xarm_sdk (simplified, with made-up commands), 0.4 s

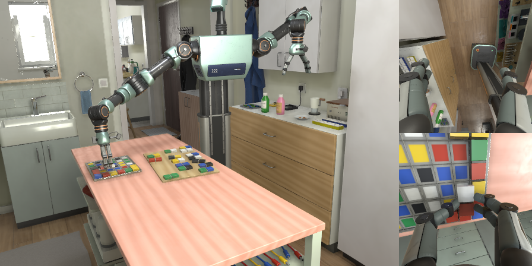R 411 -707 50, 20 4 -98, 97 15 21, 25, tips 0 -20 145, 12 22 146, -12 22 147. L 314 325 392, 0 0 -100, 0 -100 0, 126, tips 0 75 145, 12 -74 147, -12 -74 147. Base. Camera 1909 -718 564, -92 28 -26, 30 95 -4
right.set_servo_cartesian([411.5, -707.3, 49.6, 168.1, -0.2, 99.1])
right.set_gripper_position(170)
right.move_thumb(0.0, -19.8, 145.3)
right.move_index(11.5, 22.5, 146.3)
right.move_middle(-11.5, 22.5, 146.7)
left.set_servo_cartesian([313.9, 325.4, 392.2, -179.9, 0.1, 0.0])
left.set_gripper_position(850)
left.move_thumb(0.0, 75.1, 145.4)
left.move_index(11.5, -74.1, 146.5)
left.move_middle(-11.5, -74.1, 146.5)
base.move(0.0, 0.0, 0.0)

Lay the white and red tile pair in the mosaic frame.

right.set_servo_cartesian([410.5, -706.9, 38.0, 168.2, -0.1, 99.1])
right.set_gripper_position(71)
right.move_thumb(0.0, -11.4, 142.4)
right.move_index(11.5, 15.7, 144.3)
right.move_middle(-11.5, 14.6, 144.8)
left.set_servo_cartesian([313.8, 325.2, 392.2, -180.0, 0.1, 0.0])
base.move(-0.1, 0.0, 0.0)
